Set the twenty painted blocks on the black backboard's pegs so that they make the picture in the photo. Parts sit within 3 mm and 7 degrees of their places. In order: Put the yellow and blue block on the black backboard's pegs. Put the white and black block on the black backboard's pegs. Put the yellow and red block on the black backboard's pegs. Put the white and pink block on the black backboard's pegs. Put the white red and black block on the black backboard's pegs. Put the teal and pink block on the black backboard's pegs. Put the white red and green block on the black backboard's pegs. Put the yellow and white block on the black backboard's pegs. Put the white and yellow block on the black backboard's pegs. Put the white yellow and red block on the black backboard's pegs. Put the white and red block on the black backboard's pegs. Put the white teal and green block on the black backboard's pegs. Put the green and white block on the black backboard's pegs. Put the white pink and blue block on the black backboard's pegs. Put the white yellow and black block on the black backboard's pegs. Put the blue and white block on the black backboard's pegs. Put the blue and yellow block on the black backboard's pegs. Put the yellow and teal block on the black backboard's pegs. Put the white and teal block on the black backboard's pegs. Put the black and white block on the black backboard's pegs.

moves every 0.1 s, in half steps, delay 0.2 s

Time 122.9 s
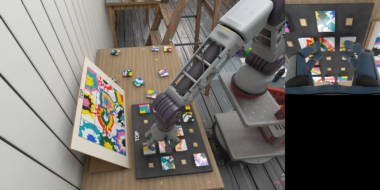C551 R517669327500600499401500490060t518462646i518538647m482537646r482462646e579545365

R454500628503496501500
R454502628
R454500628500498500500
R455500625
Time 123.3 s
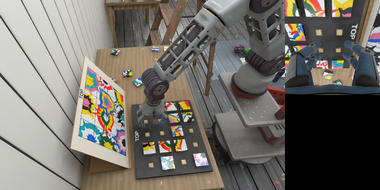C551 R508669353500600500401500488060t518462646i518538647m482537646r482462646e575543378

R453500626
R455500625503498501500
R454500628
R456500627502498499500
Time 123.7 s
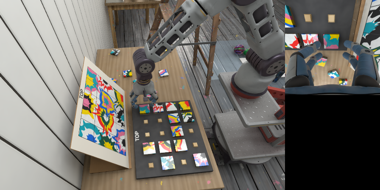C551 R499669379500600499401500487060t518462646i518538647m482537646r482462646e570544390

R453500626502498499500
R455500625
R453502626501498502500
R454504624501498502500
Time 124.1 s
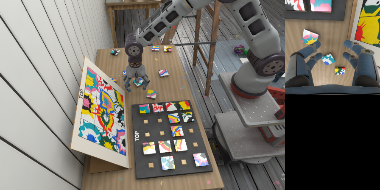C551 R490669405501600500401501485060t518462646i518538647m482537646r482462646e565547403

R458506616
R465508602502498499500
R469508585
R478506558501498502500
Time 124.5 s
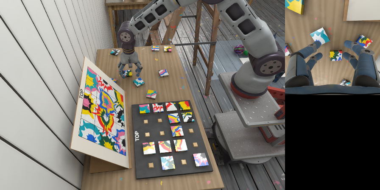C551 R481670430500600499401500484060t518462646i518538647m482537646r482462646e560553416

R486504536
R494502517
R497504508
hold
